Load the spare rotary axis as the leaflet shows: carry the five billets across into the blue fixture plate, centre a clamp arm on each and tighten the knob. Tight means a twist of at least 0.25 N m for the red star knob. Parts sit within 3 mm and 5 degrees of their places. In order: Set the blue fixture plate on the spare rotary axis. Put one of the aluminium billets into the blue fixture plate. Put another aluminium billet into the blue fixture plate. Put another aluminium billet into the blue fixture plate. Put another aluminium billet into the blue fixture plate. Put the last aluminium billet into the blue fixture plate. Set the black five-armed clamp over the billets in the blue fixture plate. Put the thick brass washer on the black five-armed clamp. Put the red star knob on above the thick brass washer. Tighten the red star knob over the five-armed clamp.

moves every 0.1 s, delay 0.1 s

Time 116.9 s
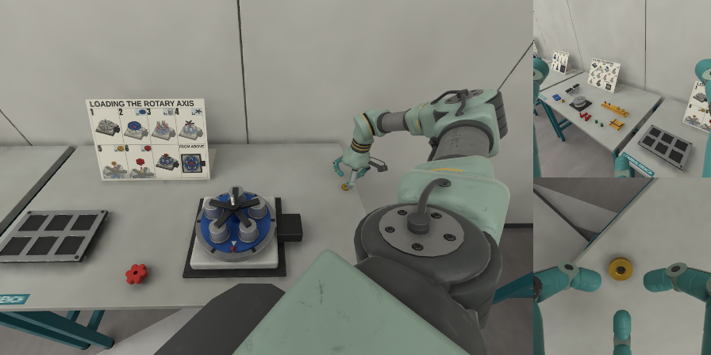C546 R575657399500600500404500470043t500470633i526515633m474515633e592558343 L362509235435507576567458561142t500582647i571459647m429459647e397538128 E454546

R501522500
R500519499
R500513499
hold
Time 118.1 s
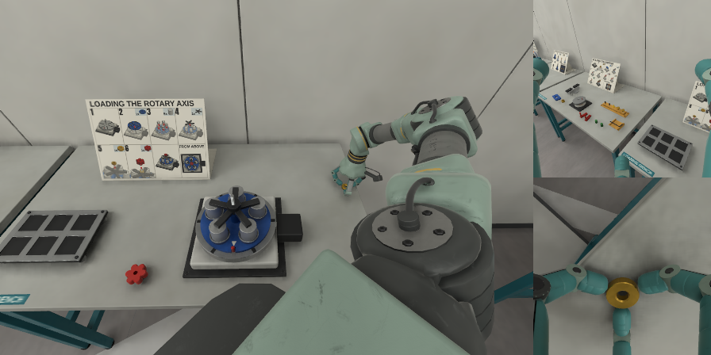C546 R575668399500600500405500470031t500477633i521512633m479512633e586564347 L362509235435507576567458561142t500582647i571459647m429459647e397538128 E454546

Rt500503500i496498500m504498500
Rt500503500i499500500m501500500
Rt500500499i498499499m502499499
Rt500501498i495497497m505497497
Rt500503497i492496495m508496495
R500497499
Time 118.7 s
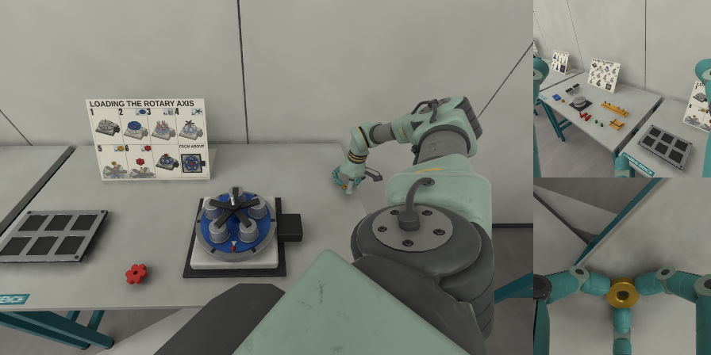C546 R575668399500600500405500470026t500479632i519510633m482510633e586564347 L362509235435507576567458561142t500582647i571459647m429459647e397538128 E454546

R500490499m506497496
R500481499t500504498i494497497
R500475499m506497497
R500474499
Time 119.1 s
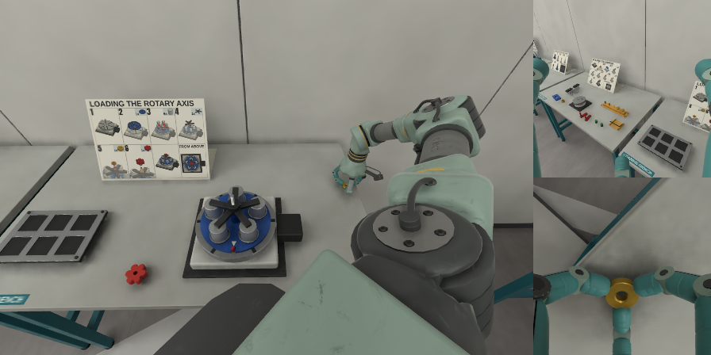C546 R575666399500600500405500470025t500479632i518510632m483510632e588562346 L362509235435507576567458561142t500582647i571459647m429459647e397538128 E454546

R500482499
hold
hold
R500498499
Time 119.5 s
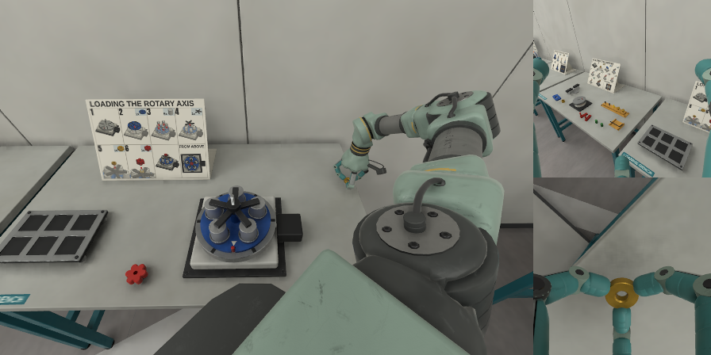C546 R575659399500600500405500470025t500479632i518510632m483510632e591559344 L362509235435507576567458561142t500582647i571459647m429459647e397538128 E454546

hold
R499496498
R494487496500499501500
R486476491500498501500
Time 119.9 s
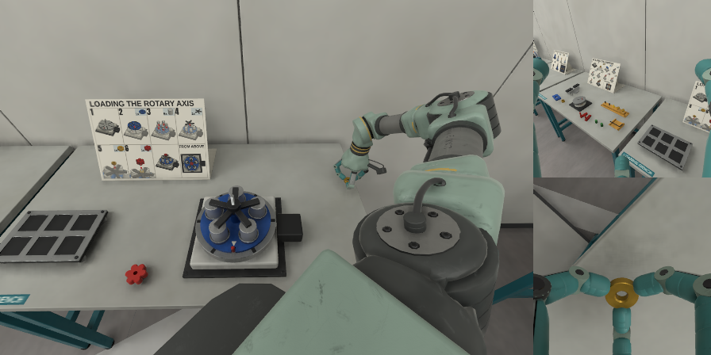C546 R575659399500600500405500470025t500479632i518510632m483510632e591559344 L362509235435507576567458561142t500582647i571459647m429459647e397538128 E454546

R469469482500495500500
R452468474500493500500
R439469468500491500500
R434470466500491500500
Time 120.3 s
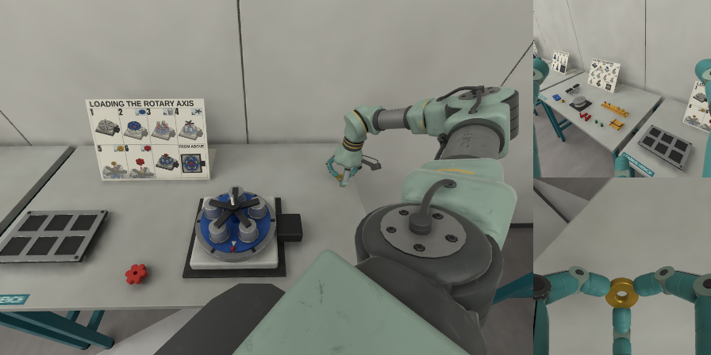C546 R563649393499600500407499464025t500479632i518510632m483510632e595556341 L362509235435507576567458561142t500582647i571459647m429459647e397538128 E454546

R433470465500490500500
R433470465500490500500
R433471465500490500500
R433471465500490500500
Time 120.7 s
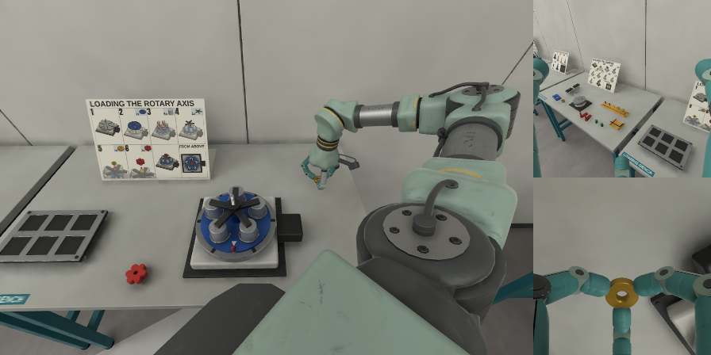C546 R537638379500600500412500452025t500479632i518510632m483510632e592555343 L362509235435507576567458561142t500582647i571459647m429459647e398538128 E454546

R433471465499490500500e468502524
R433471464499490500500e461499527
R433470465499490500500
R434471465500490500500
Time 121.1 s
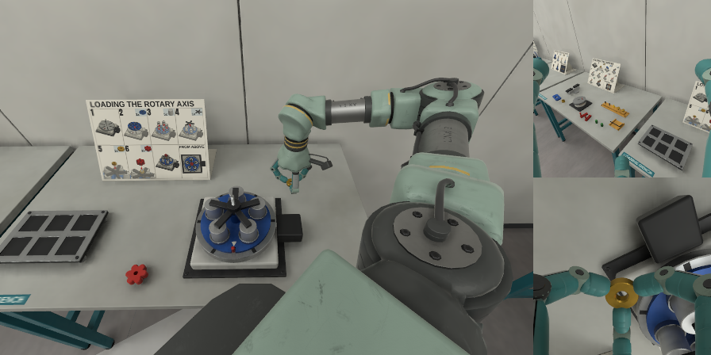C546 R516630368500600500418500443025t500479632i518510632m483510632e584556349 L362509235435507576567458561142t500582647i571459647m429459647e397538128 E454546

R435471465500490500500
R435471465500490500500
R440473467500491500500
R447477471499492500500
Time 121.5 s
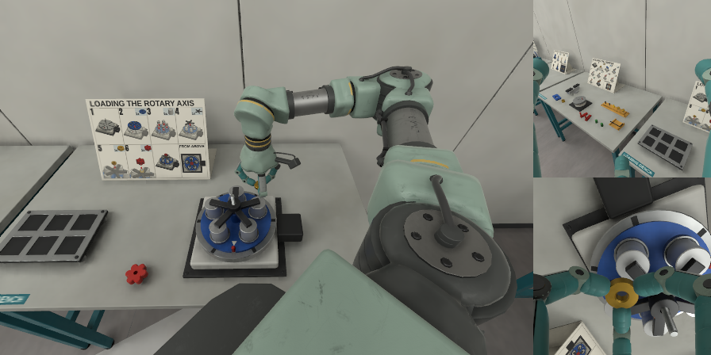C546 R493619356501600500425501433025t500479632i518510632m483510632e566555358 L362509235435507576567458561142t500582647i571459647m429459647e398537128 E454546

R460487478499494500500
R473496484499496500500
R486500491m505496496
R495500496500499501500
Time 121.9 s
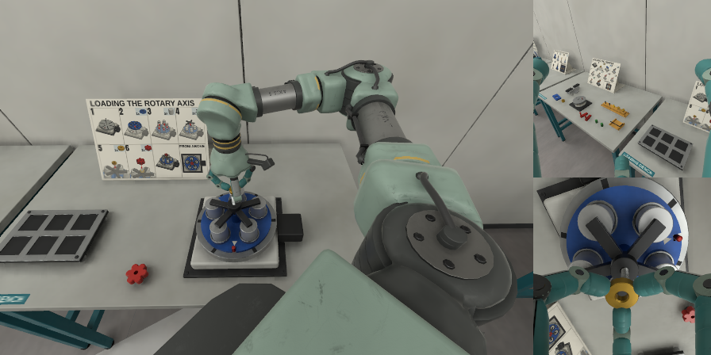C546 R479616349501600500430501428025t500479632i518510632m483509632e548554362 L362509235435507576567457561142t500582647i571459647m429459647e398538128 E454546

hold
hold
hold
hold
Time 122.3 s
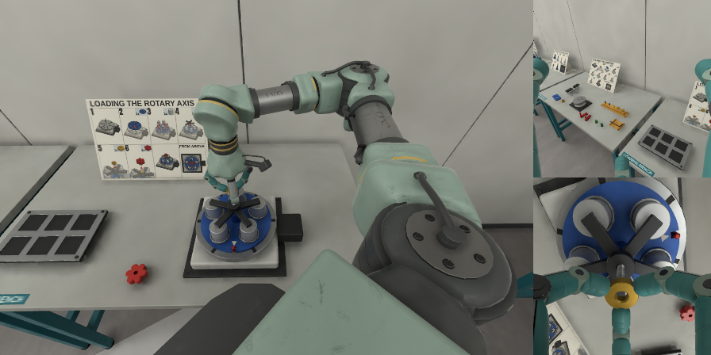C546 R478616348500600500431500428025t500479632i518510632m482509631e547554362 L362509235435507576567457561142t500582647i571459647m429459647e398538128 E454546

hold
R501499500
R502500501
hold
R502499500
hold
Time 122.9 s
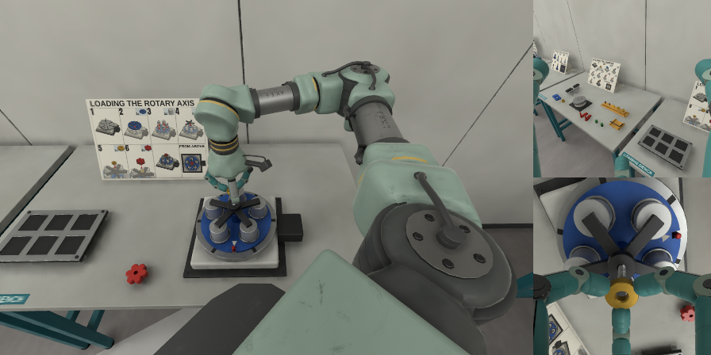C546 R478616349500600500431500428025t500479632i518510632m482509631e547554362 L362509235435507576567457561142t500582647i571459647m429459647e398538128 E454546

hold
R500502499500500499500
R500505500500499498500
R500506500
hold
R500503499500500499500
